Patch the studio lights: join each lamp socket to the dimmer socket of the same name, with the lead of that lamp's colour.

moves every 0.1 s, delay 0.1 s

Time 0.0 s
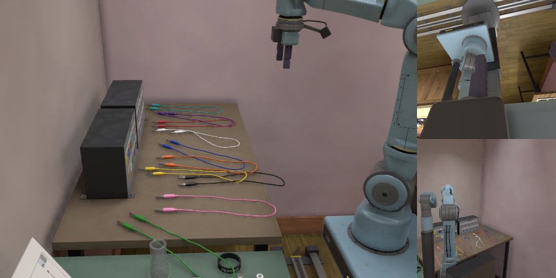C525 R551577524500600501494499600072e623546490

hold
B500498500
B500492500
B500484500
B500475500
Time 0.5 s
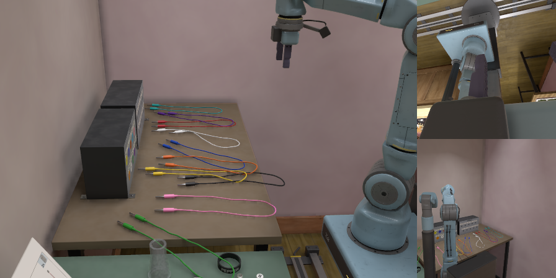C525 R551577527500600501494499600072e623546494

B499468500
B499460500
B500454499
B499448499
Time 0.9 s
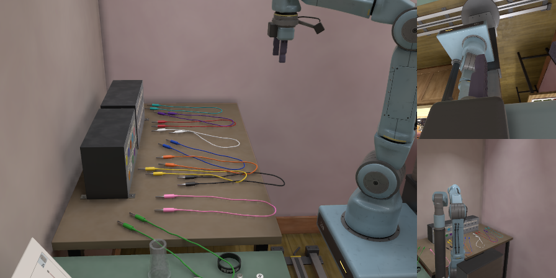C525 R550577541500600501494499600072e622546505

B499444500
B500439500
B499437499
B499434499
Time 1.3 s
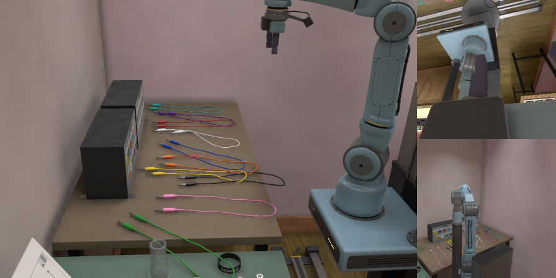C525 R549577567500600501494499600072e621546529

B499433500
B499431500
B500432500
B499433499
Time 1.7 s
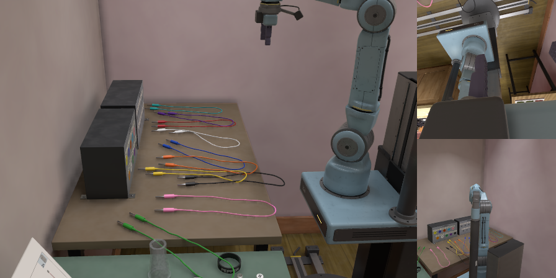C525 R548577597500600501494499600072e619546559

B499436499
B500440500
B499445500
B499448500
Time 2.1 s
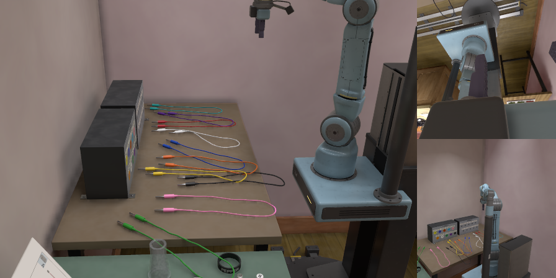C525 R546577624500600501494499600072e618546587

B500454499
B500461499
B500469500
B500476500
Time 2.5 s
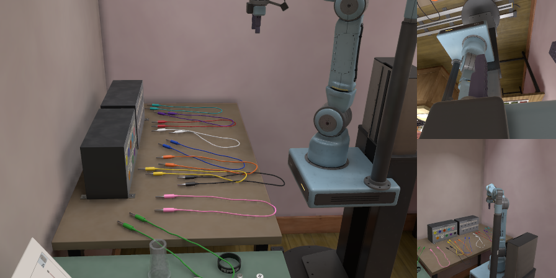C525 R545577643500600501494499600072e617546607

B500484500
B500492500
hold
hold
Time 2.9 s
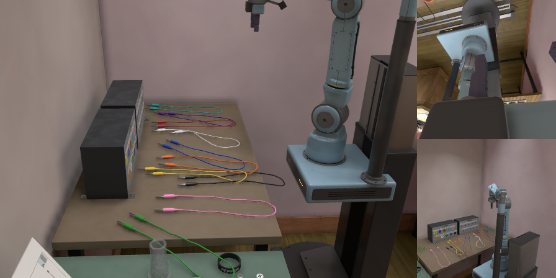C525 R545577649500600501494499600072e616546615

hold
hold
R499501500500500500460
R493508497500502501460
R486516494501504502460
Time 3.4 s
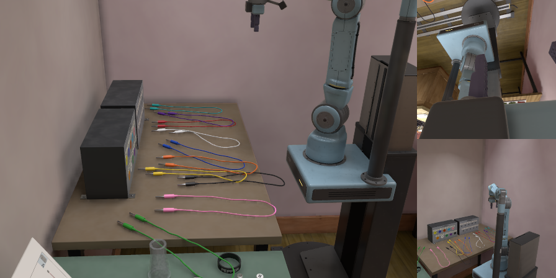C525 R544577649500600501495499600064e616546615

R478525491501505503461
R473532489501506505500
R469536487501508505500
R468537486502508505500
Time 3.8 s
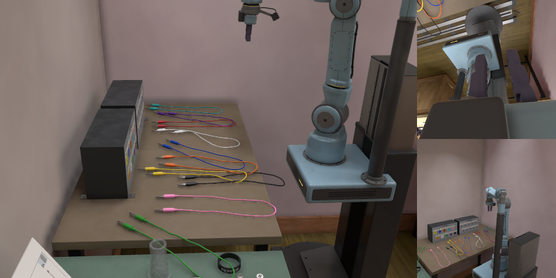C525 R534589645494600502503498600019e613546616

R467538486502508506500
R468538487501508506500
R468537487501508505500
R467538487502508505500
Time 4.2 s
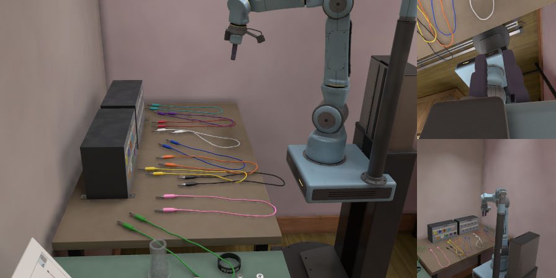C525 R522604640488599505514496599019e607546619

R468537487502508506500
R467537487502509506500
R467537487502509505500
R467538487501508505500
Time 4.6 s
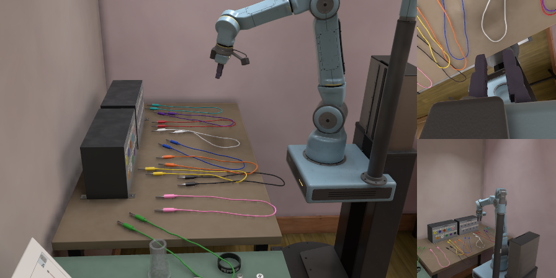C525 R505622633481598510528495596019e592549623

R468538488501508506500
R468537488502508506500
R467537487502508506500
R467538487502508506500
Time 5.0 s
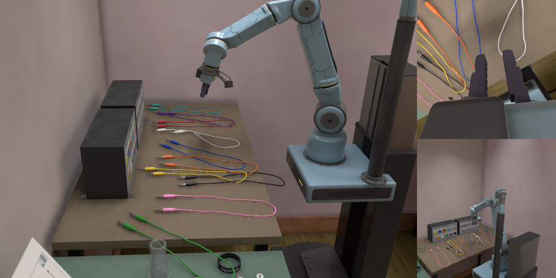C525 R493637629475596514538496592019e580553624

R468537488502508505500
R468536488502508505500
R468536489502509506500
R469536490502509506500
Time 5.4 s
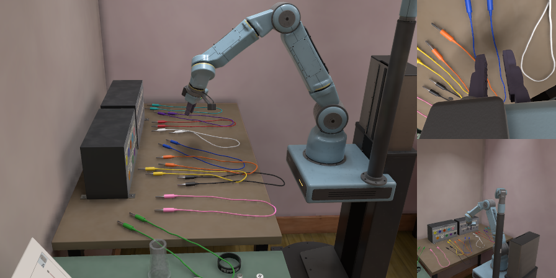C525 R479653623470593520549497587019e562561620

R472536493502506505500
R477533497501504503500e472524492
R484526501
R490520504
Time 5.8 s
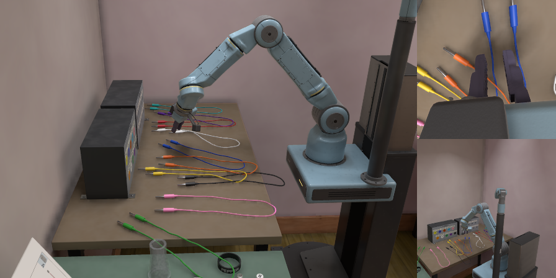C525 R467668619466591525557499582019e548572613

R495510502
R499503501
hold
hold
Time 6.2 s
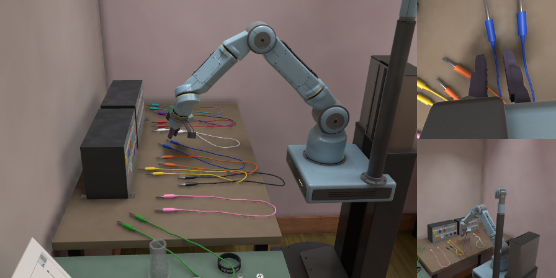C525 R464674620466591525558500581019e544576613

R496508502
R492517503
R489524505500499500500
R490525506
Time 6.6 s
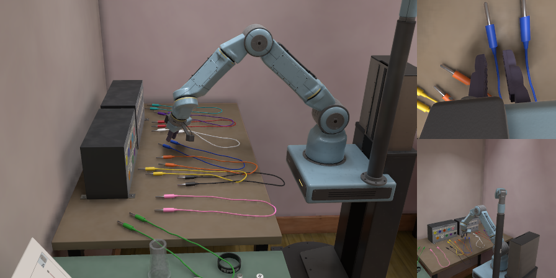C525 R462679621466591525558499582019e542578613

R492522506
R494515504500500501480
R498507503
R501502503
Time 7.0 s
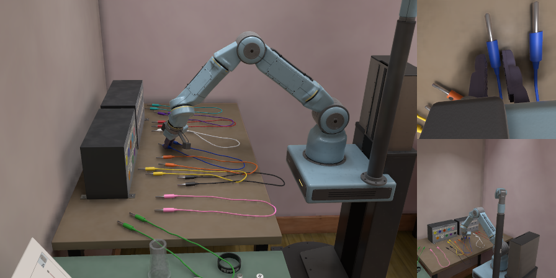C525 R458687624465590525557500582015e536585614

hold
hold
hold
R504491497
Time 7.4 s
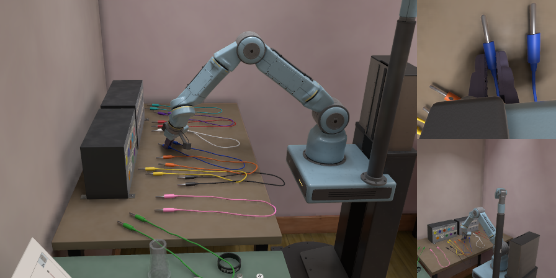C525 R459687624465590525557500582011e536585614

R509479494
R513465492
R513460492500499499500
R507465497500495499500
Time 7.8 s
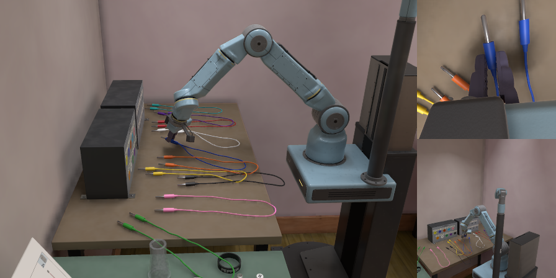C525 R464674621465590524557500582011e544576614

R498475504500490499500
R491486509499486500500
R489493511499484500500
R486498513500483499500
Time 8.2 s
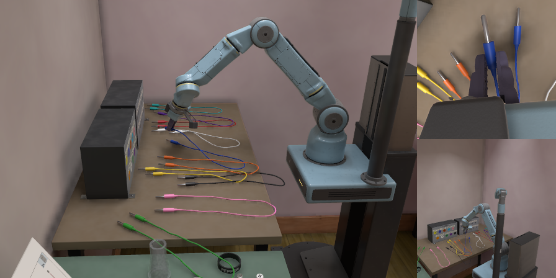C525 R462667624462591518543500590011e547573619

R484500514500482499500
R483500515499482500500
R484500515499483500500
R486501514500483500500
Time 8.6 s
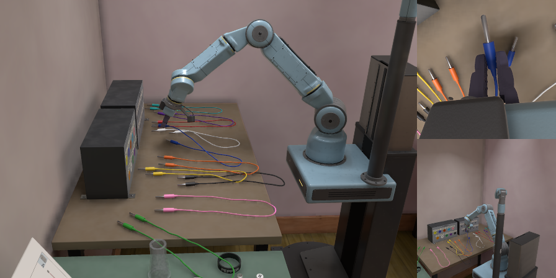C525 R455666630460591508518500598011e545576632

R487504511500483500500
R485510510500487500500
R482517510500492500500
R484520506500496500500
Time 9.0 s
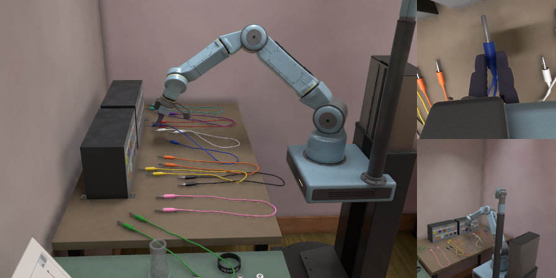C525 R448670636460591499496500600011e540586645

R489518502e488517506
R495511500
hold
hold
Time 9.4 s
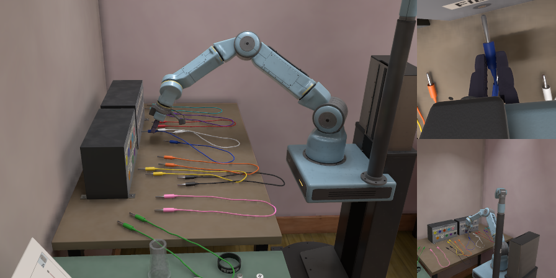C525 R445676636459591498495500600011e537591647

hold
R498500499500501500500
R495500499
R492500500500501500500
R491500500
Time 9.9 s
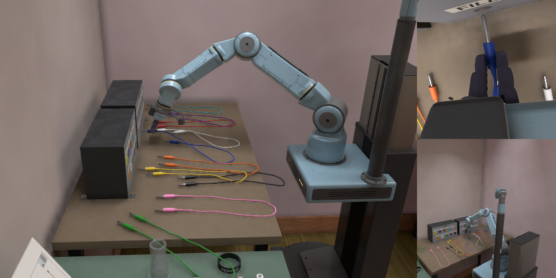C525 R444675636459591499495500600011e536591646

R489500499
R486500499
R485500499
R486500499
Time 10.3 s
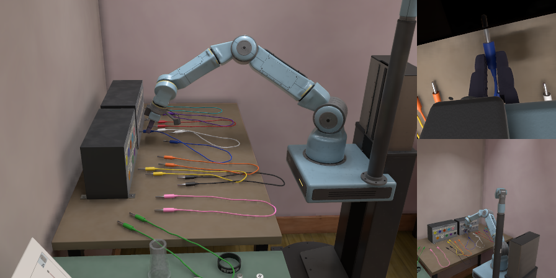C525 R439676636460592499496500600011e533596645

R489500499
hold
hold
hold
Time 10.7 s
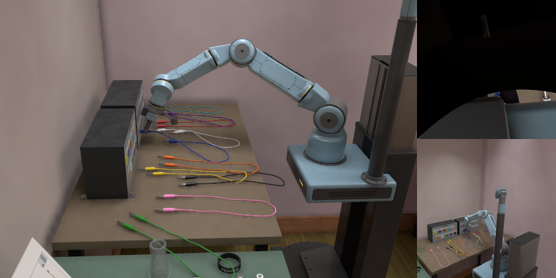C525 R437676636461592499497500600011e532597644

hold
R492499499
R488499499
R485499499
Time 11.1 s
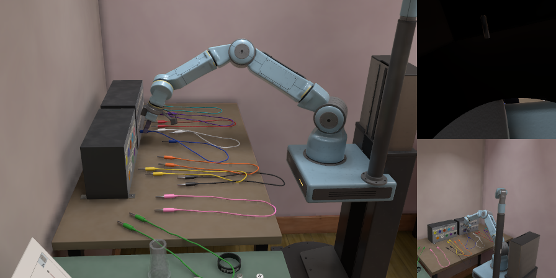C525 R437676636461592499497500600011e532597644

R486499499
hold
hold
R495499499
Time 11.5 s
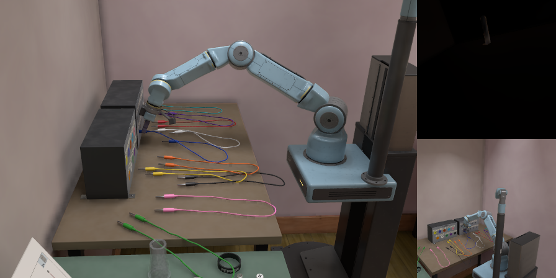C525 R436676636462592499497500600011e530599644

R500500499500499504510
R500499500500500503508
R500499500
hold
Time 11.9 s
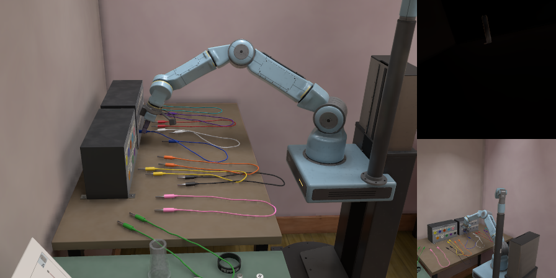C525 R436676636459591499497500600019e531598644

hold
hold
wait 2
R504491499
R509482496
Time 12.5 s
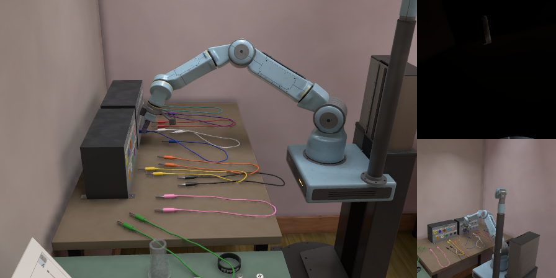C525 R436675636459591499497500600019e532597644

R518477488
R525481478500502500500
R529488468500503500500
R530496462500503500500
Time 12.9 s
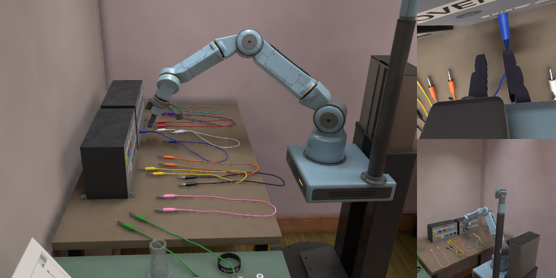C525 R444667629459591500499500600019e538587641

R531500459500503500500
R531500459500504500500e515479471
R531500459500504500500e515481469
R530501459500504500500e514483467
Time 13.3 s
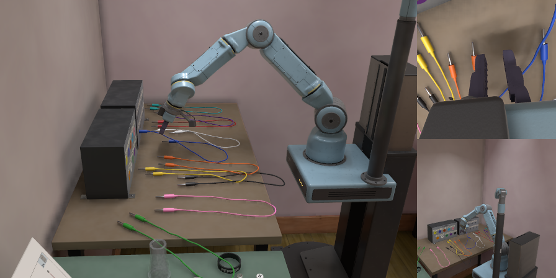C525 R457666611458591502504500600019e544576629

R530500458500504500500e515484466
R529501460500503500500e515487467
R525506463500503500500e511493467
R520512466501503500500e505499469
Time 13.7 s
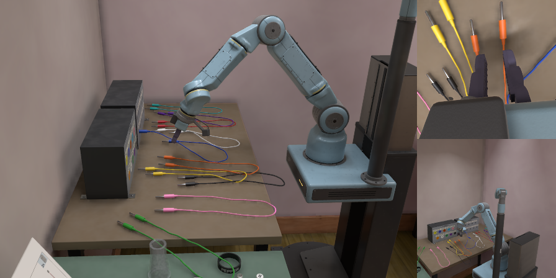C525 R470667593458591504509500600019e551570614

R508517479501502500500
R499517492500501500500
R496511499
hold
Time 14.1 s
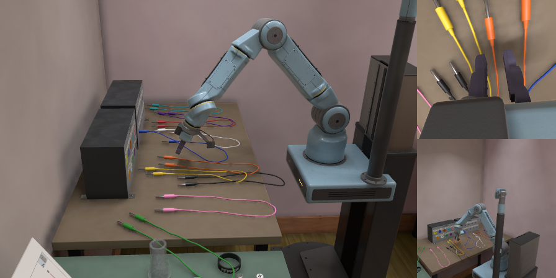C525 R473674585458591505512500599019e550571604

hold
hold
R496508500500501500500
R491517499500502500500
R487525500
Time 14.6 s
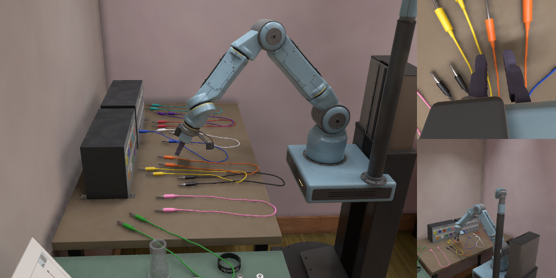C525 R472675585458591505512500599019e549572604

R487526501
R490522501
R493515501500500500480
R497508502
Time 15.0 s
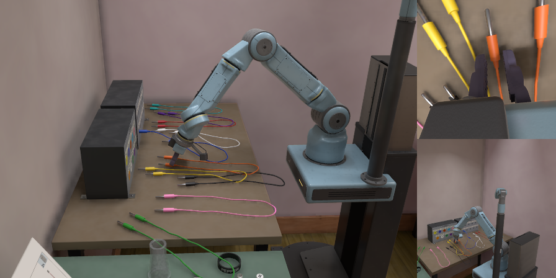C525 R467685585458591506514500599019e542580601

R499502504
R500500503
hold
hold
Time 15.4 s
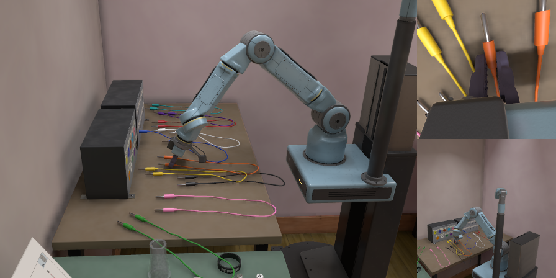C525 R466687586458591506513500599011e540581601

R505490499
R510478499
R516465498
R520458497
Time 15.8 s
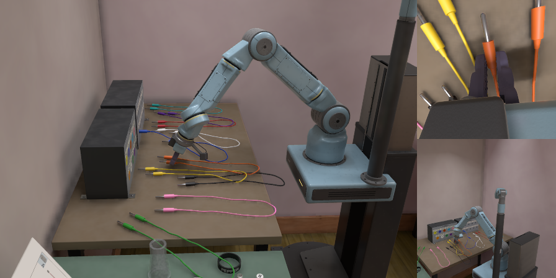C525 R468683586458591506513500599011e543578602

R522454497500500500500
R522451498
R519452502
R512455509
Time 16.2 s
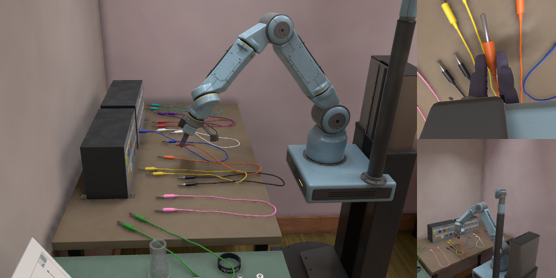C525 R478660585458590506514500599011e561562607

R495470523500497499500
R478485536500494499500e493502531
R468496542499494500500
R466499543499495500500
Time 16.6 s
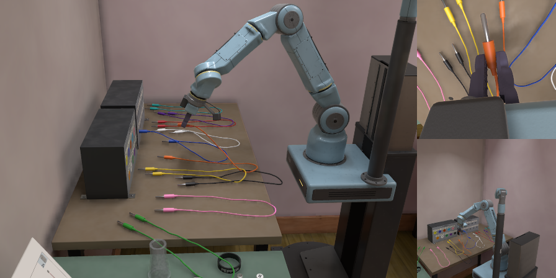C525 R476649594458591505509499600011e563561615

R467500542500495500500
R466501543500494500500
R467500542500494500500
R467501541500495500500
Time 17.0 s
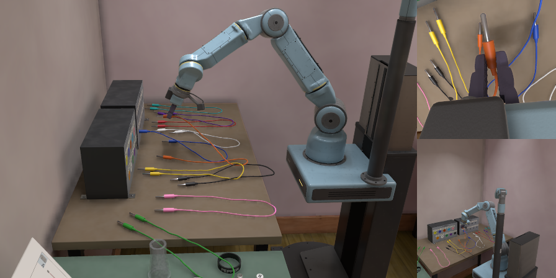C525 R462649613459591500501500600011e555567629

R469510534500496500500
R472518525500497501500
R479521513500498501500
R488519504
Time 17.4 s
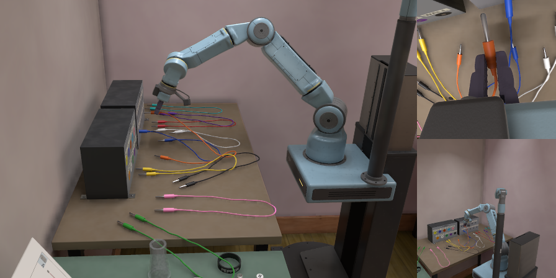C525 R449653628459591498495500600011e545578639

R495511500
hold
hold
hold
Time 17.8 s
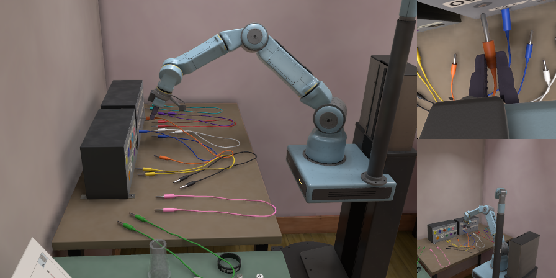C525 R445658629458591497494500600011e542581640

hold
R497500500
R494501500500501499500
R492501500
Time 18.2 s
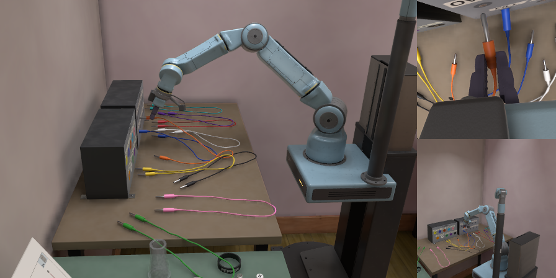C525 R445658629458591498494500600011e542582639

R491500500
R489500500
R486501499500500501500
R484500499
